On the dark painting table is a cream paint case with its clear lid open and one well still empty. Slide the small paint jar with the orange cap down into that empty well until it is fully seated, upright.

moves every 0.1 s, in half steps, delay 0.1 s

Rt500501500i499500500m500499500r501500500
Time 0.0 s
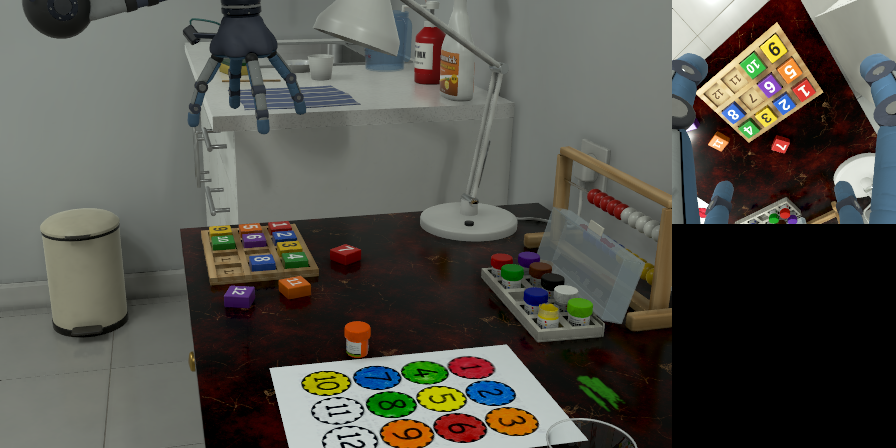C518 R466559566502600505594496535150t500414647i586500647m500586647r414500647e406516537

Ri496500501m500496501r504500501
Rt500522506i485500504m500492502r515500504
Rt500523506i485500504m500492502r515500504
Rt500523505i485500503m500492501r515500503
Rt500527501i485500502m500494501r515500502
Rt500530498i485500502m500494501r515500502
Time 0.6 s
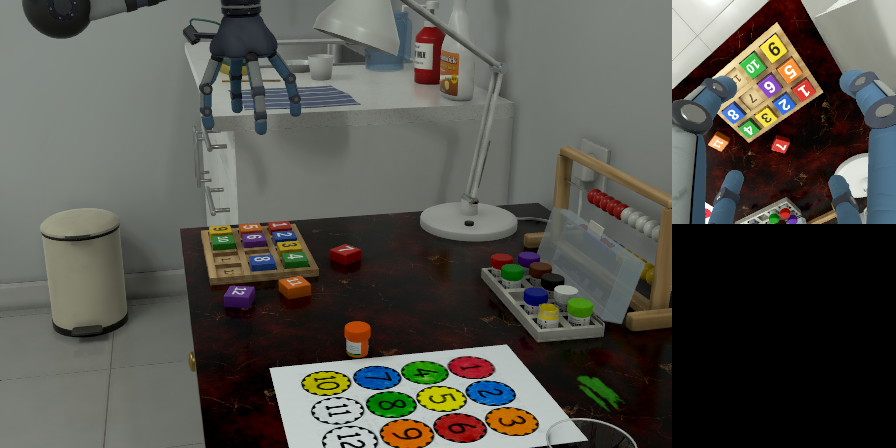C518 R466559566502600505594496535119t500441653i568500651m500575649r432500651e406516537

Rt500530495i485500501m500494500r515500501
Rt500528491i485500500m500495500r515500500
Rt500527488i488500500m500495500r512500500
Rt500525486i490500499m500495500r510500499
Rt500523483i493500498m500495499r507500498
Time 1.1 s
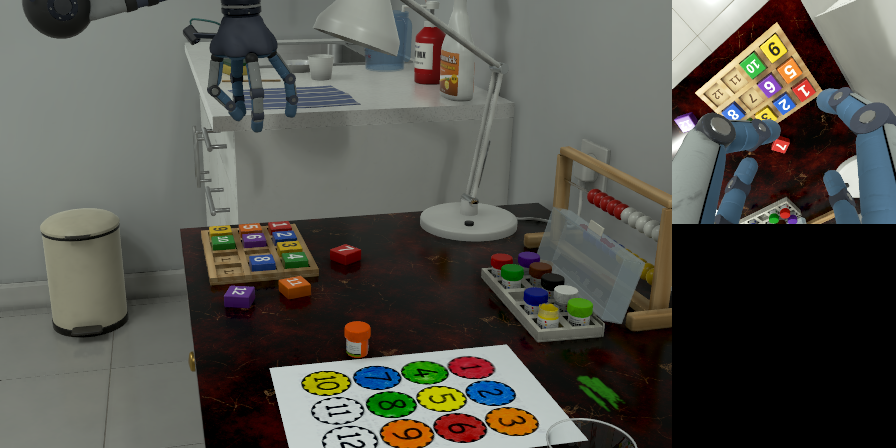C518 R466559566502600505594496535063t500489642i547500652m500567649r453500652e406516537

Rt500519485i495500498m500496499r505500498
Rt500515487i495500498m500496499r505500498
Rt500513489i495500498m500495499r505500498 B500497500
Rt500513483i495500498m500495499r505500498 B502490500
Rt500512484i496500498m500495499r504500498 B503480500
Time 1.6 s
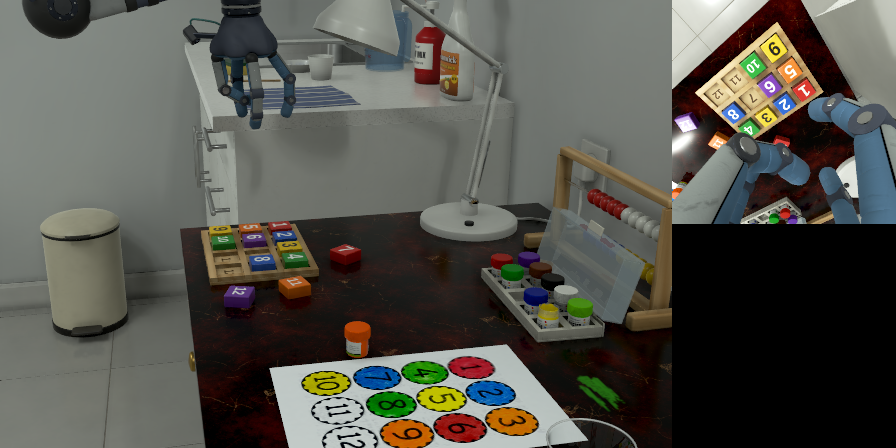C518 R466559565502600505594496535026t500517620i538500649m500560648r462500649e406516537

Ri496500498m500496499r503500498 B505469500
Rt500503493 B506460500
Rt500501495i499500499r501500499 B508452500
Rt500500496 B509446500
Rt500500496 B509441500
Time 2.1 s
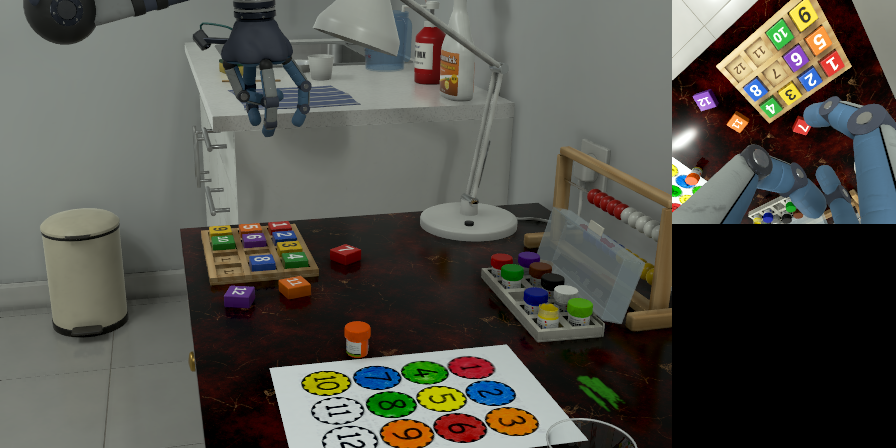C518 R474559546502600505594496535012t500527603i533500647m500555647r466500647e413516520

Rt500500497 B510437500
B510435500
B510435500
B510436500
Rt500501501 B510439500
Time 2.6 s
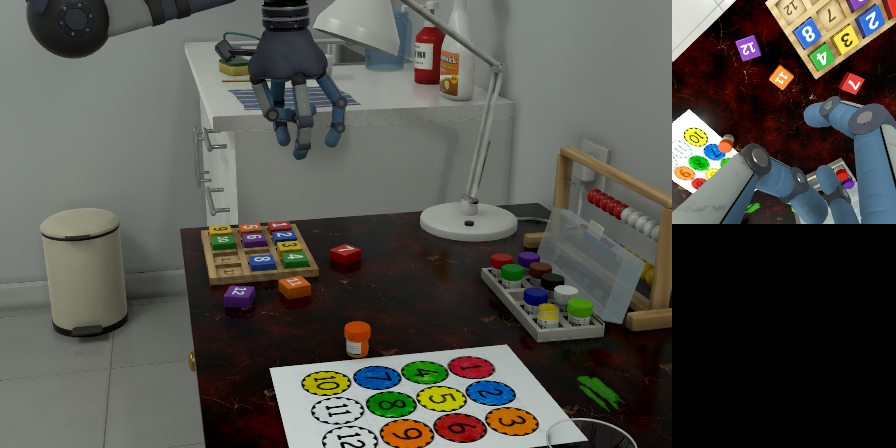C518 R487559512502600505594496535012t500527599i533500646m500555647r467500646e426516487

Rt500501502 B509443500
B508449500
B507456500
B506464500
B504473500
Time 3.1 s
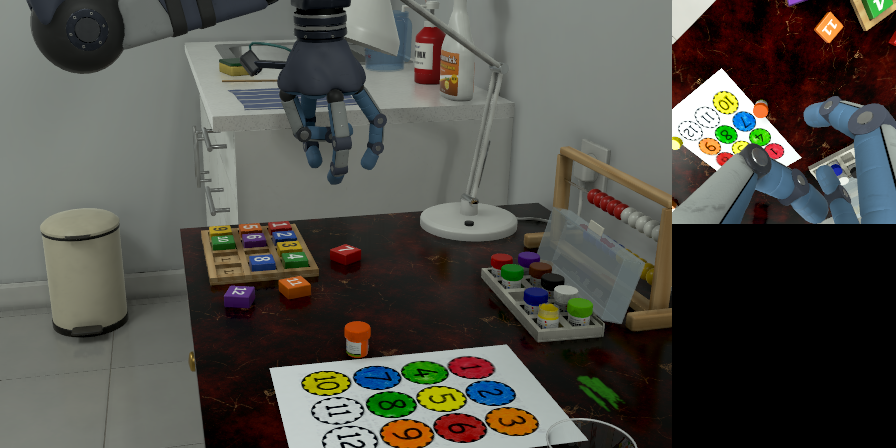C518 R498559485502600505594496535011t500528601i533500646m500555647r467500646e437516458

B502483500
B501493500
hold
hold
hold
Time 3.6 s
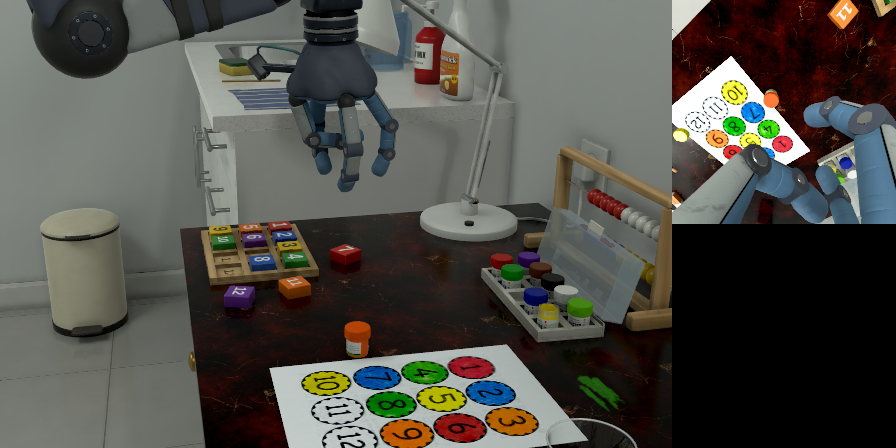C518 R500559479502600505594496535011t500528601i533500646m500555647r467500646e440516450

hold
hold
R499496496505500486500
R498492492508500473500
R495492489510500471500
R500490492511500469500
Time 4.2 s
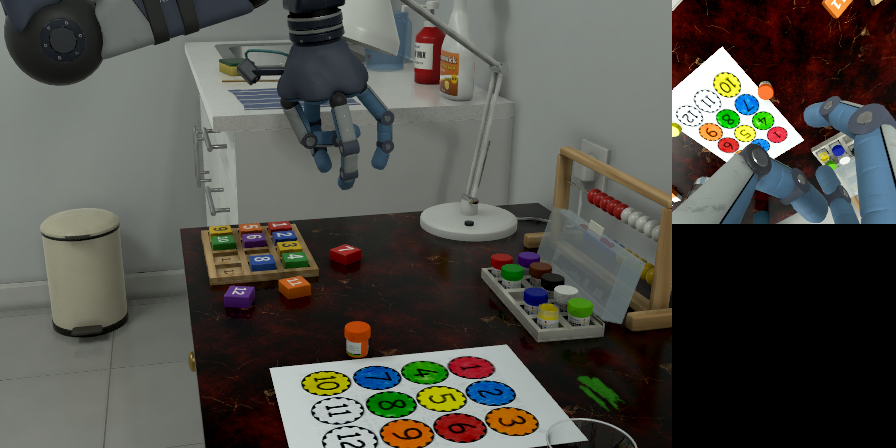C518 R500557478515598509592483534011t500528601i533500646m500555647r467500646e434517448

R498490492509500469500
R498490490509500469500
R500488490509500469500
R497488488509500469500
R499484486511502469500
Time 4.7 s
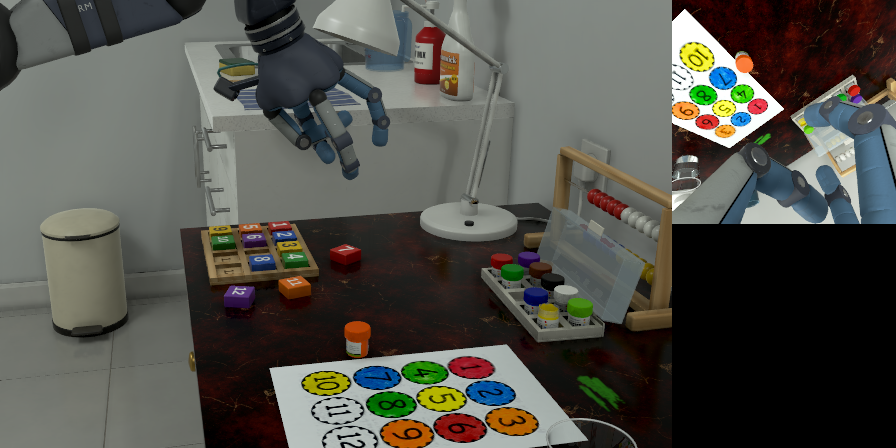C518 R501554476542589518583454532011t500528601i533500646m500555647r467500646e417518440

R500480482510502471500
R503474477504504481500
R504474474500506492500
R504484483499504496500
hold
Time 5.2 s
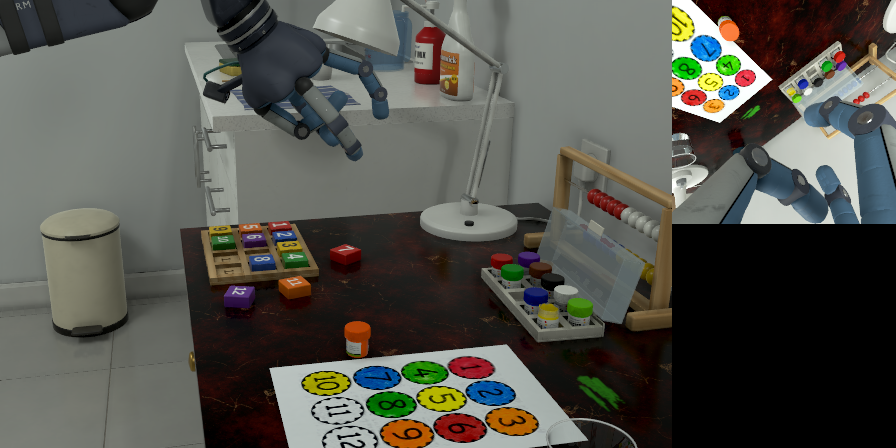C518 R502548471558579521574439526011t500528601i533500646m500555647r467500646e405516436

hold
hold
hold
R500506500e501506498
R500516500e501518498
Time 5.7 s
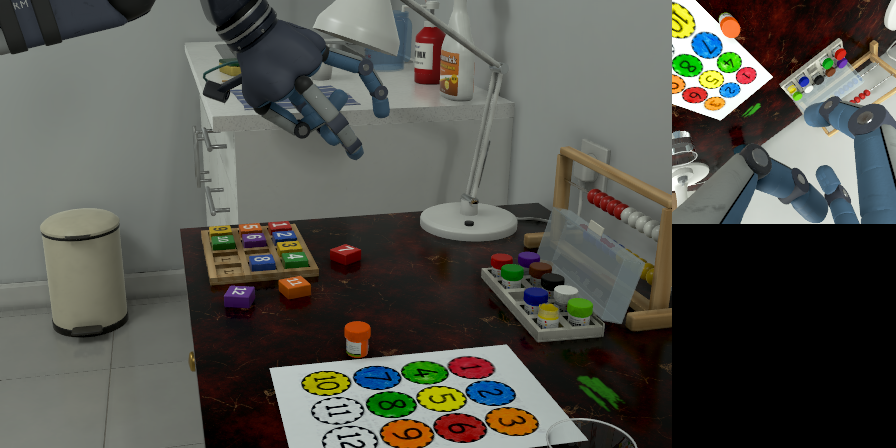C518 R502548470558579520574438526011t500528601i533500646m500555647r467500646e404516436

R500528500e502530500
R500538500e500538500
R500548500e498540500
R500552500e498540499
R500546500e498540500
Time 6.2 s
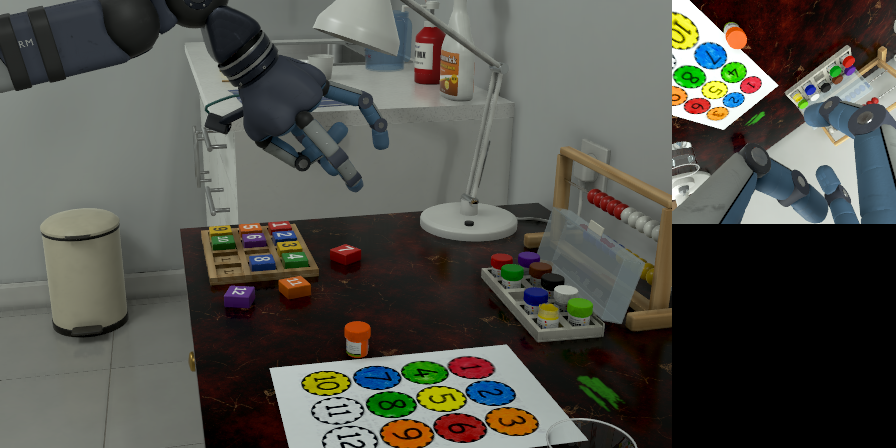C518 R502558470558579520574439526011t500528601i533500646m500555647r467500646e404524436

R500540500e500540500
R500540500e500540500
R500538500e500540500
R500538500e500540500
R500540500e500540500
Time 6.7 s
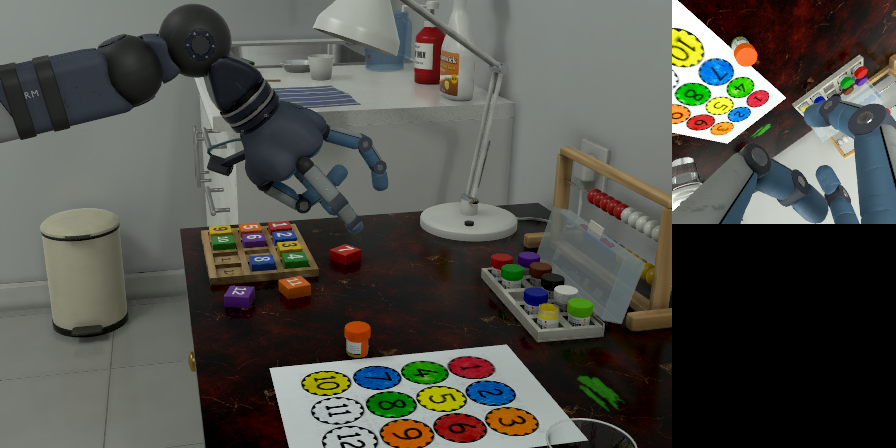C518 R502570470558579520574438526011t500528601i533500646m500555647r467500646e404535435

R500542500e500540500
R500538500e500540500
R500536500e500540502
R500538500e500540500
R500540500e500540500
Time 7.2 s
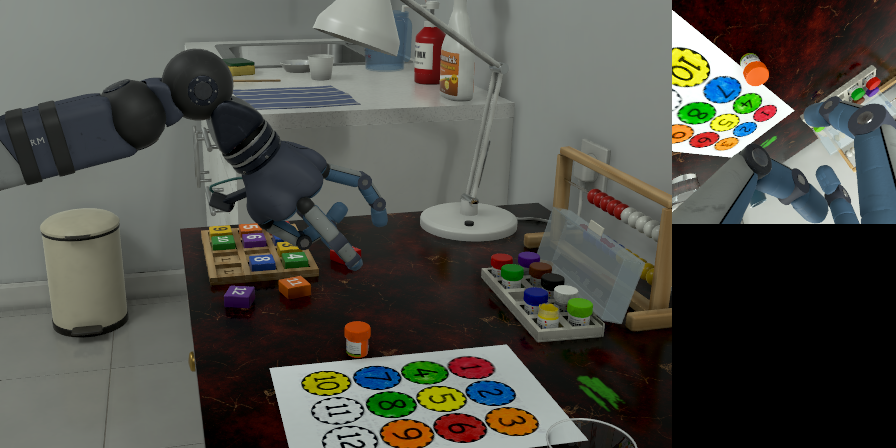C518 R502581470558579520574438526011t500528601i533500646m500555647r467500646e404546436

R500540500e500540500
R500540500e500540500
R500536500e500540500
R500530500e502540501
R500520500e504532501
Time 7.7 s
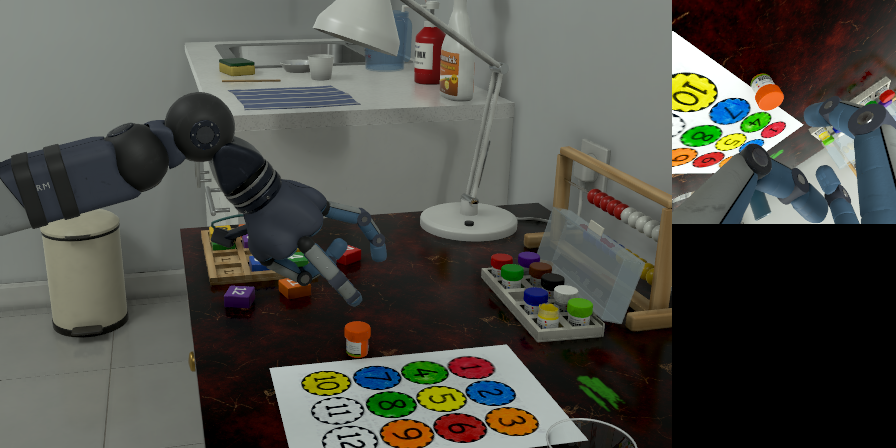C518 R502591470558579520574438526011t500528601i533500646m500555647r467500646e404557435

hold
R500502500
hold
hold
hold
R507512503499500502500
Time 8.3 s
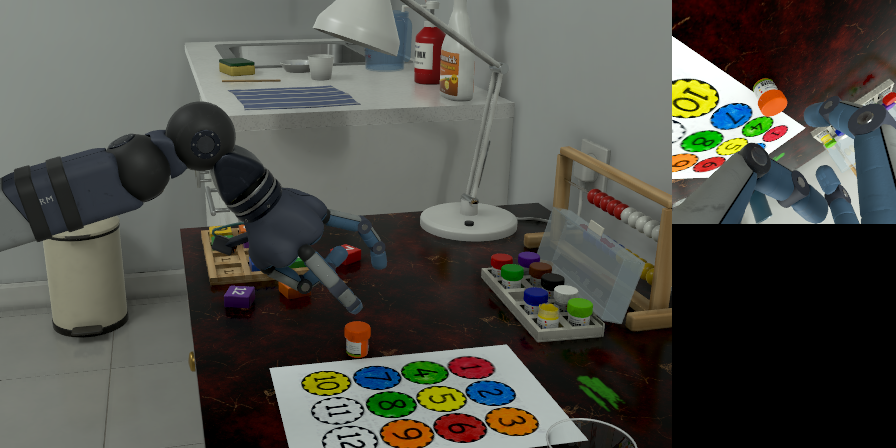C518 R502593470558579520574438526011t500528601i533500646m500555647r467500646e405561436

R514522505499500506500
R516530507497500507500
R511534504498500509500
R507534503498500509500
R507530503499500506500
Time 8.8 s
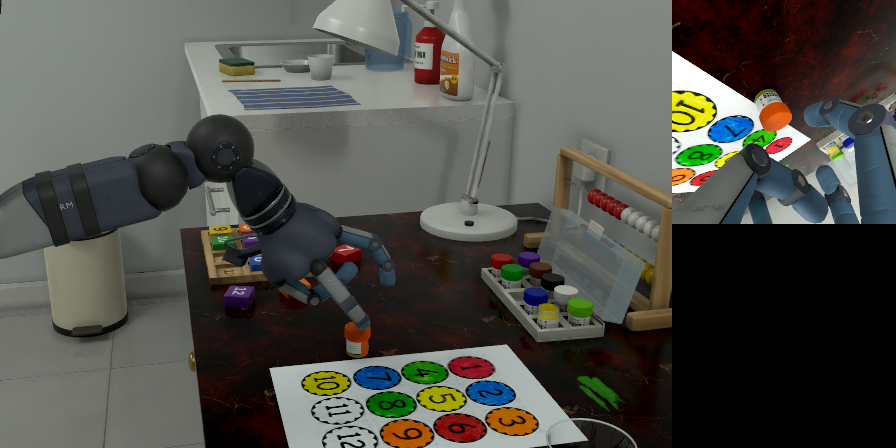C518 R504599471554582519577443527011t500528601i533500646m500555647r467500646e409562437

R504524501499500504500
R502518501
R502510501
hold
hold
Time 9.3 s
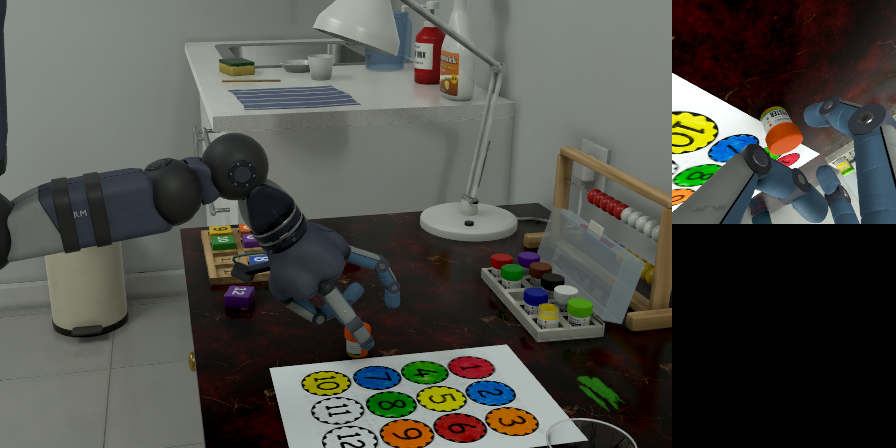C518 R505605472551584518579446528011t500528601i533500646m500555647r467500646e411563438

hold
Ri493500501r506500501
Ri494500501
Ri494500501r506500501
Ri492500500r508500500
Ri492500499r508500499
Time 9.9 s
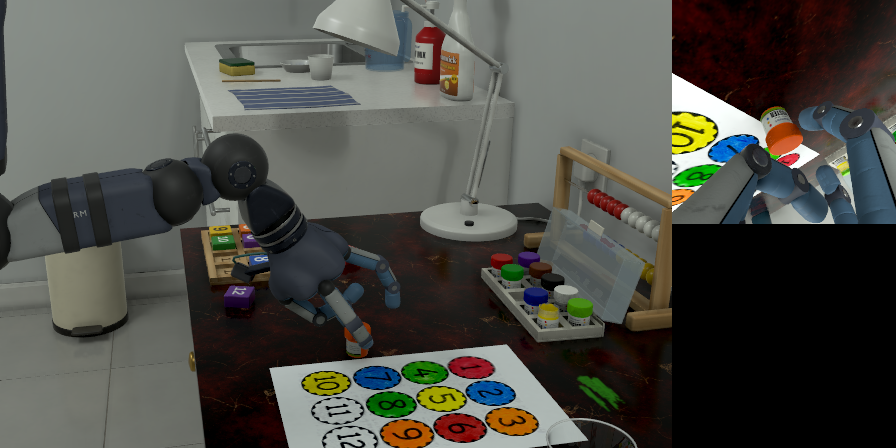C518 R505605471551584518579446528011t500528601i527500648m500555647r472500648e411563438

Rr507500499
hold
Ri495500499r505500499
Ri493500498r507500498
Ri491500497r509500497
Ri489500496r511500496
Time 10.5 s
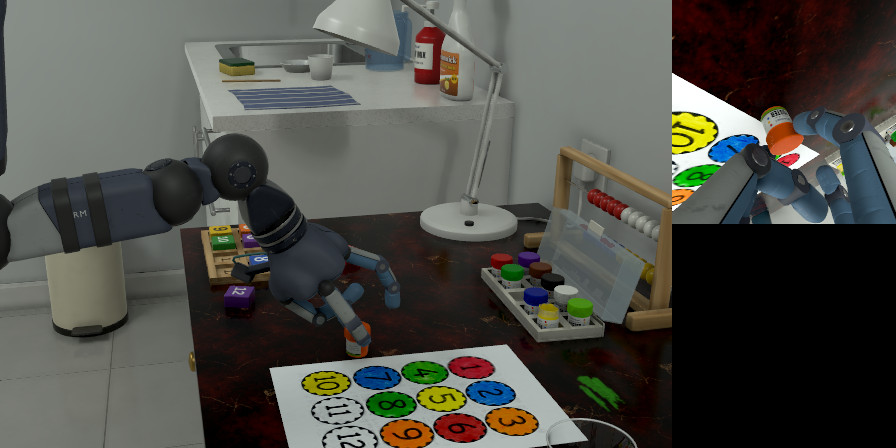C518 R505605471551584518579446528011t500528601i522500647m500555647r478500648e411563438

Ri488500496r512500495
R500498500i488500495r513500494
R505484503
R514466507501500496500
R530458516504498489500
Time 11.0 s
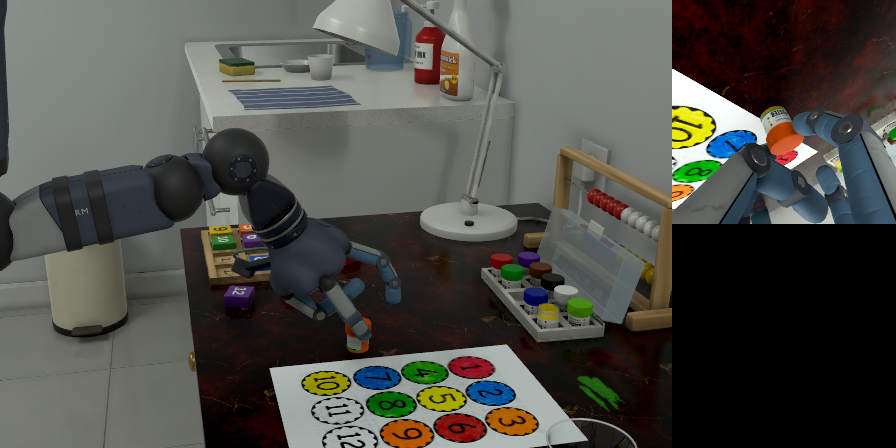C518 R506603472552584518579445528011t500528601i521500648m500555647r479500647e411563439

R545460524505494486500
R564464534504492489500
R576472542503492493500
R583478546503492497500
R585484548502490501500
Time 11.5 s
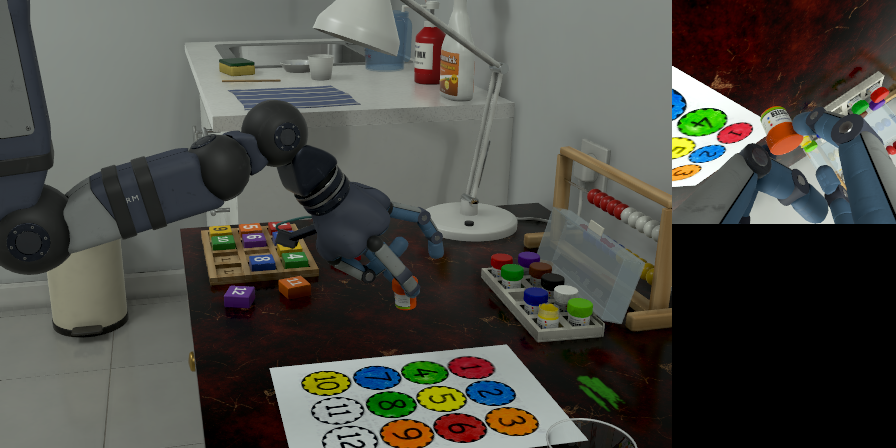C518 R522593481558578524572437530011t500528601i521500648m500555647r479500647e424563443

R587490547499488504500
R585494548496486507500
R584498550496482509500
R585500546496478509500
R577504540496474507500
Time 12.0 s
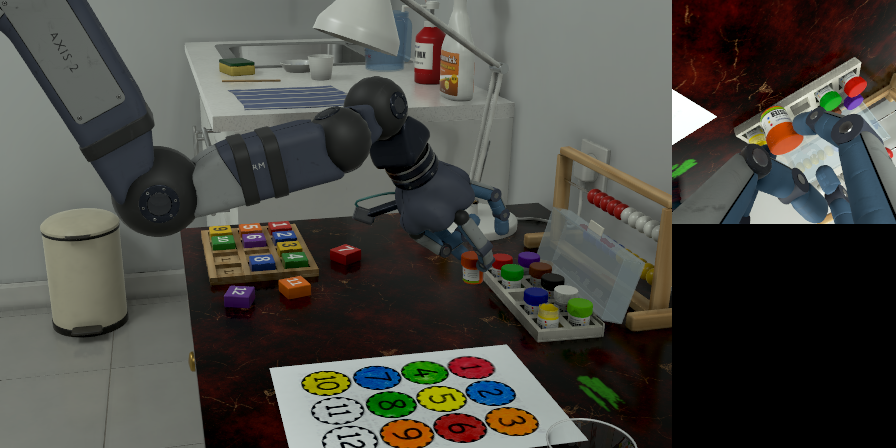C518 R546591494550582529570442541011t500528601i521500648m500555647r479500647e455556450

R564506534497470505500
R551506527499466502500
R544504521500466502500
R535506517500468502500
R527506512500470500500
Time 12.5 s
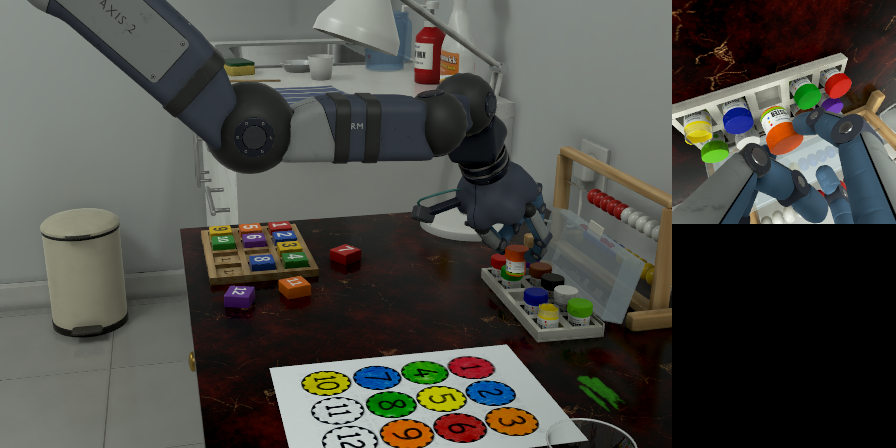C518 R561592503536584540557446562011t500528601i521500648m500555647r479500647e478540453

R514504505500482500500
R504500501502494500500
hold
hold
R500508500
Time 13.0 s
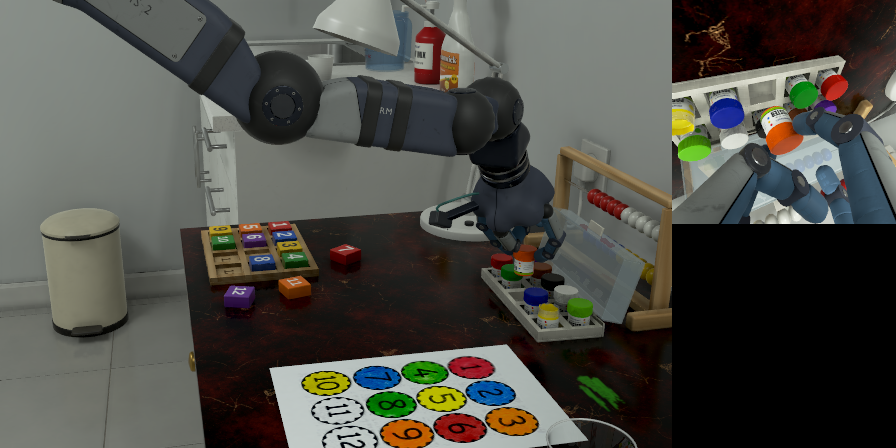C518 R563593504532584544549446568011t500528601i521500648m500555647r479500647e486533453

R500518500500500502500
R500524502
R502522501500500502500
R500522500
R500520498500500502500
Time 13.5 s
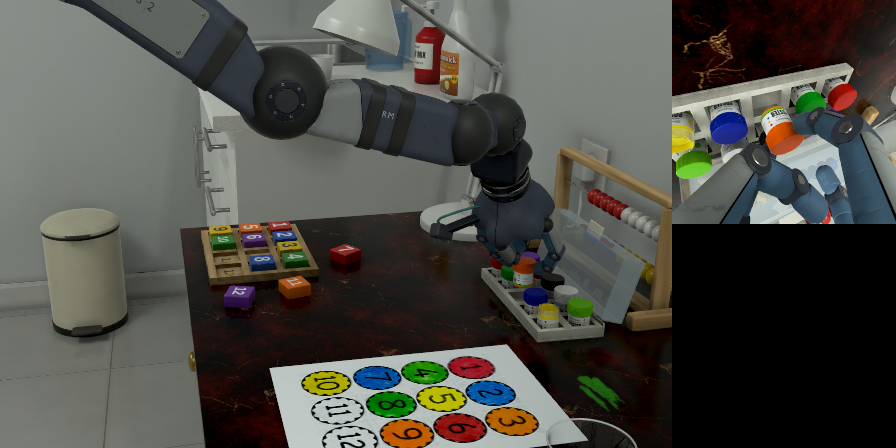C518 R564598505530584545550446568011t500528601i521500648m500555647r479500647e487532454

R500518500
R502516500
R500514500
R500514500
R500512500
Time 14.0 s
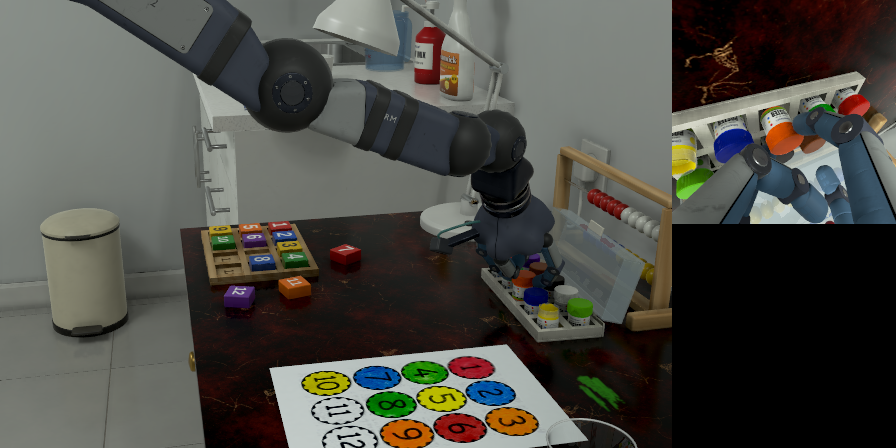C518 R564603504530584545551446567011t500528601i521500648m500555647r479500647e488530454

R500508500
R500504500
hold
hold
Ri507500500r493500500
Ri506500499r494500499
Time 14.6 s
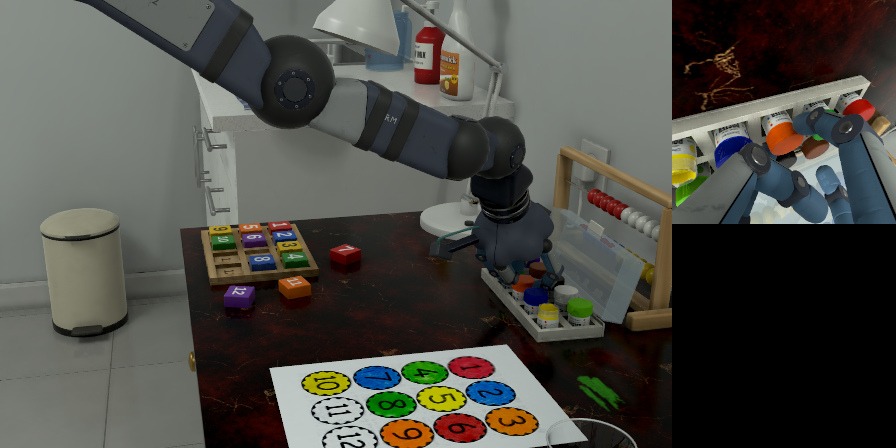C518 R564604505530584545551446567011t500528601i521500648m500555647r479500647e488529455

Ri506500499r494500499
Ri506500500r496500500
Ri503500500r499500501
Ri501500500r501500501
Rr502500501
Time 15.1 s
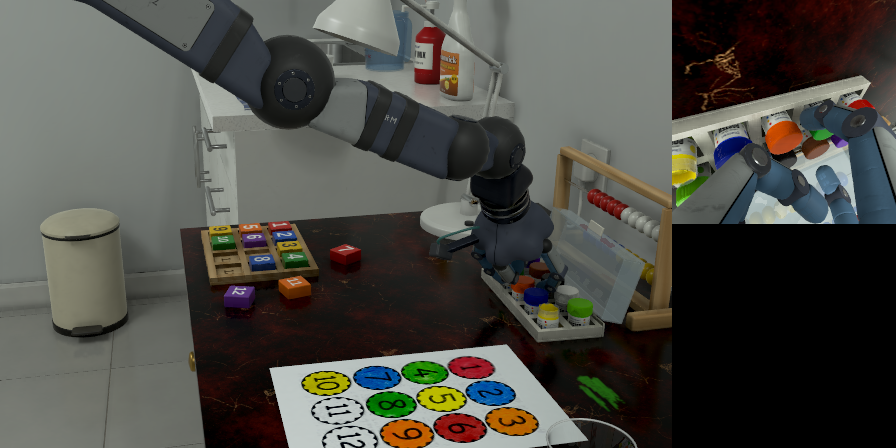C518 R564604505530584545551446567011t500528601i529500647m500555647r473500646e488529455

Ri499500500r504500500
Rr502500500
hold
Ri501500500r499500500
Ri501500500
R500498500
R500482500
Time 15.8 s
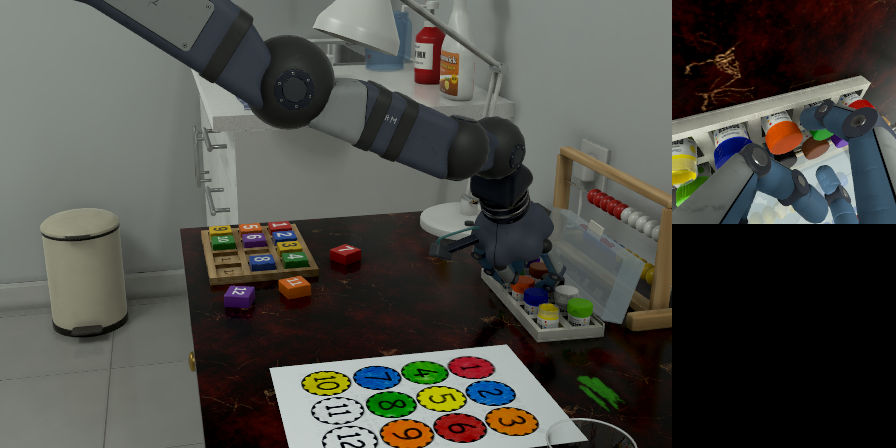C518 R564604504530584545551446567011t500528601i529500647m500555647r475500647e488529455

R500464498500502500500
R494450491500508500500
R489440486500514500500
R480442476500524500500
R476446467500532502500
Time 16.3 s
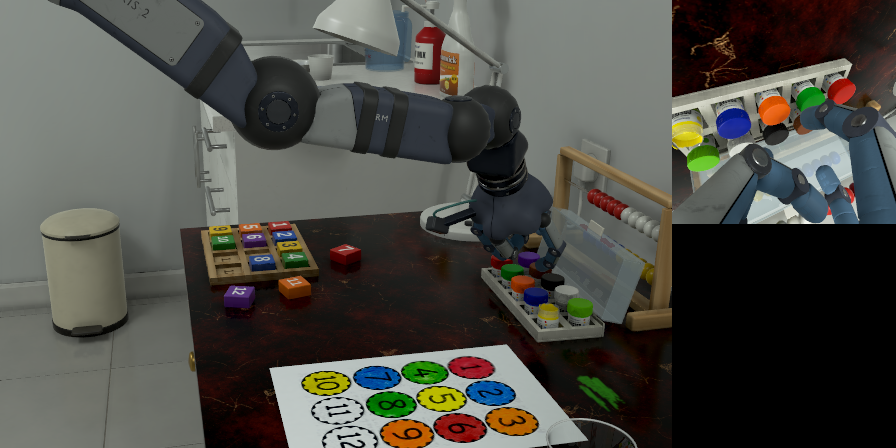C518 R562593503533584543554446564011t500528601i529500647m500555647r475500647e484535453

R468456458500534502500
R469462456500534500500
R470472460500530500500
R475482465500524502500
R487492480
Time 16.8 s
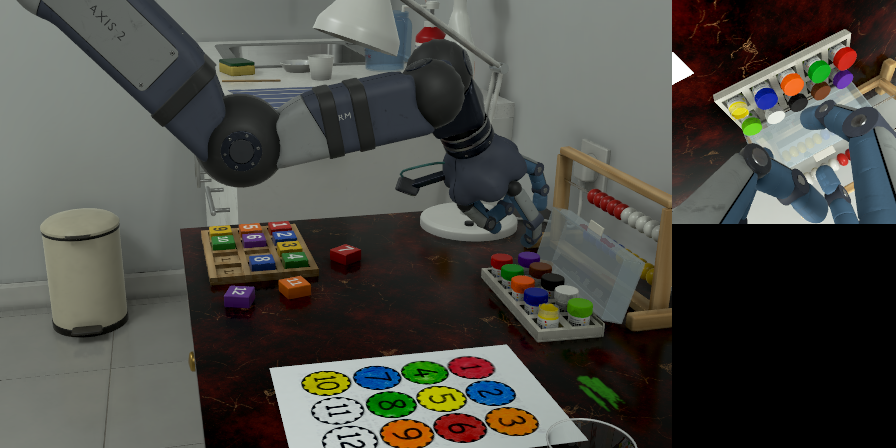C518 R555581492545584531571446545011t500528601i529500647m500555647r475500647e476543449

R497498495500504502500
hold
hold
hold
hold
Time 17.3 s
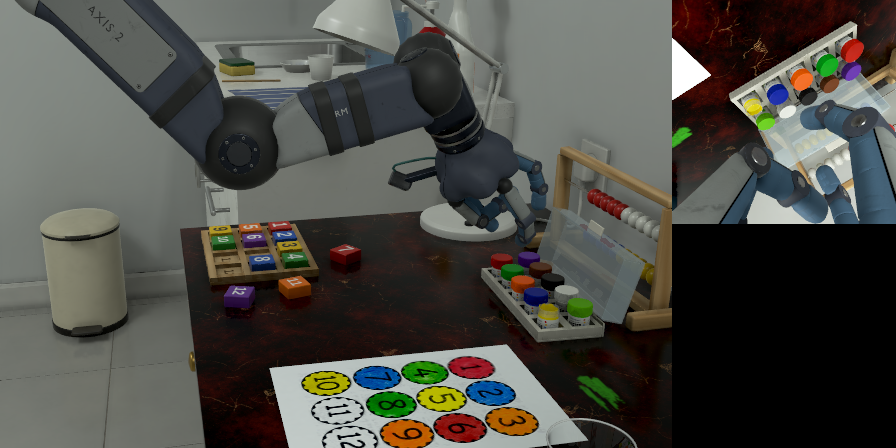C518 R553580489546584529574446541011t500528601i529500647m500555647r475500647e476543448

hold
hold
hold
hold
hold
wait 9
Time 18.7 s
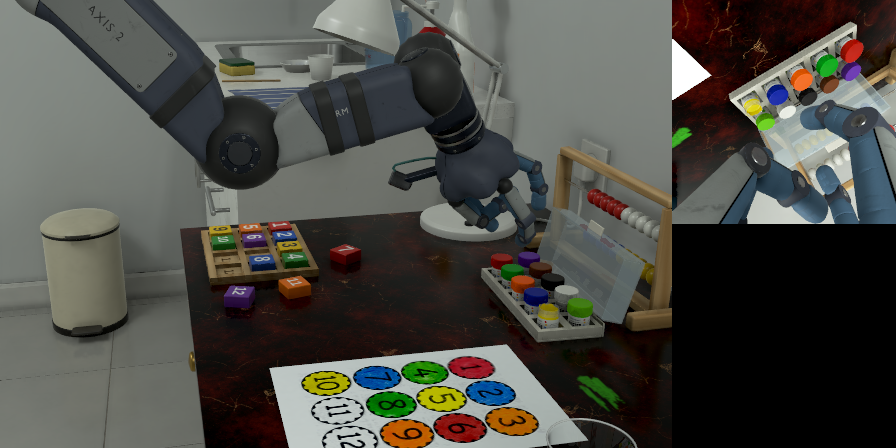C518 R553580489545584529574446541011t500528601i529500647m500555647r475500647e476543448

hold
hold
hold
hold
hold
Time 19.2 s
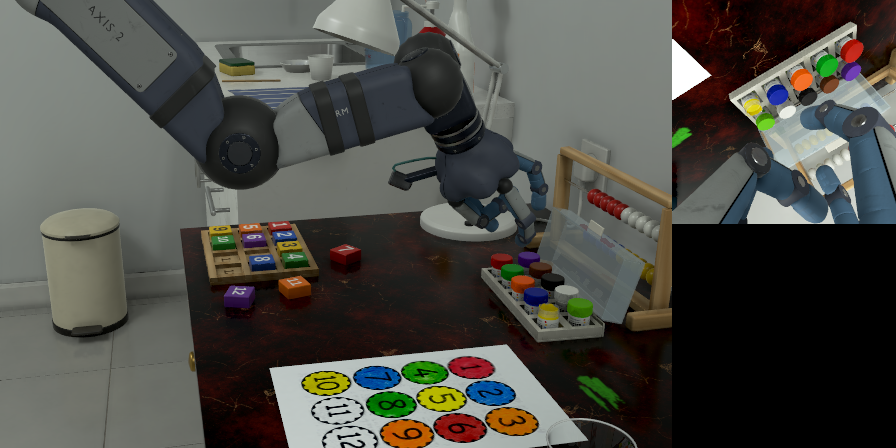C518 R553580489545584529574446541011t500528601i529500647m500555647r475500647e476543448

done
